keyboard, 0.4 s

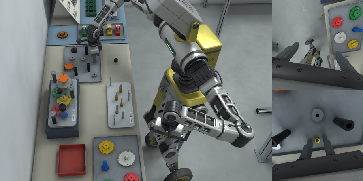R -180 1390 1437, 0 100 0, -17 0 99, 32. L 179 1169 734, 0 100 0, -95 0 33, 110. Base. Camera 2261, 4 76 65, 100 -5 0

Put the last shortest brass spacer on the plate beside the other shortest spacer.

R> d1 f3
